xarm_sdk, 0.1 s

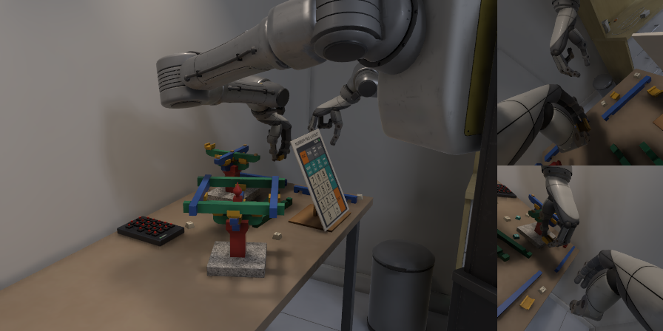R 668 -167 931, 4 -2 -100, 80 60 2, 32, tips 15 27 134, 25 74 135, 7 74 136, -11 43 71. L 669 0 905, 2 1 -100, -43 90 0, 19, tips 15 -31 134, 25 -67 135, 7 -66 136, -12 -46 61. Base. Camera -507 710 1288, 85 -44 -29, -46 -89 0
right.set_servo_cartesian([667.9, -167.0, 930.8, 179.0, 2.1, 126.8])
right.set_gripper_position(258)
right.move_thumb(14.6, 26.6, 134.1)
right.move_index(25.4, 74.3, 135.4)
right.move_middle(6.5, 74.4, 135.5)
right.move_ring(-10.6, 43.2, 71.0)
left.set_servo_cartesian([668.9, 0.2, 904.7, -179.9, 1.1, -154.4])
left.set_gripper_position(158)
left.move_thumb(15.4, -31.4, 134.1)
left.move_index(25.3, -67.4, 135.0)
left.move_middle(7.3, -66.2, 135.5)
left.move_ring(-11.6, -46.2, 60.5)
base.move(0.0, 0.0, 0.0)

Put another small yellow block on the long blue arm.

right.set_servo_cartesian([640.2, -148.0, 890.9, 179.1, 2.5, 128.3])
right.set_gripper_position(259)
right.move_thumb(14.5, 26.9, 134.1)
right.move_index(25.4, 74.0, 135.9)
right.move_middle(6.5, 75.2, 135.7)
right.move_ring(-10.6, 43.1, 71.0)
left.set_servo_cartesian([657.0, 38.8, 935.9, -179.9, 1.0, -151.9])
left.set_gripper_position(38)
left.move_thumb(15.4, -46.4, 130.4)
left.move_index(24.5, -60.8, 133.2)
left.move_middle(6.2, -57.7, 132.5)
left.move_ring(-11.6, -46.2, 60.6)
base.move(0.0, -0.1, 0.0)
